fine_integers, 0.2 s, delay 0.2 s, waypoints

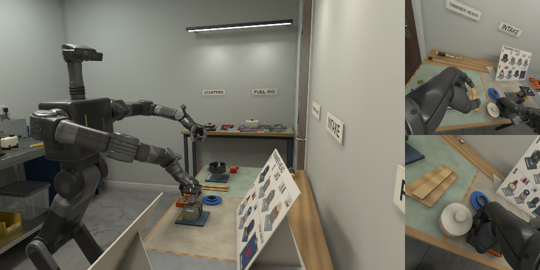R 479 70 880, 0 3 -100, 100 -6 0, 0, tips 17 35 106, 19 56 108, 7 44 66, -10 41 59, -21 40 53. L 456 305 1101, 15 -80 -58, -98 -18 0, 19, tips 15 -23 125, 15 -70 125, 7 -43 74, -9 -40 66, -21 -39 59. Base. Camera 846 -1059 1420, -25 95 -20, 97 25 -3
47912,7019,87968,-22699,-21353,-322,19,1726,3491,10624,1868,5644,10778,656,4376,6612,-951,4095,5856,-2089,4030,5339,45582,30457,110104,18131,-15142,9412,1878,1485,-2309,12450,1516,-7046,12510,660,-4328,7411,-947,-4012,6557,-2125,-3922,5939,0,0,0

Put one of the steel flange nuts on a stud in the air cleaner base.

47911,6335,89664,-22673,-21348,-348,93,1748,3791,10503,1933,5459,10612,656,4476,6612,-969,4214,5922,-2130,4045,5383,45623,30453,110141,18128,-15147,9425,1811,1483,-2404,12461,1481,-7019,12501,656,-4327,7420,-947,-4011,6563,-2100,-3923,5908,-12,-23,1
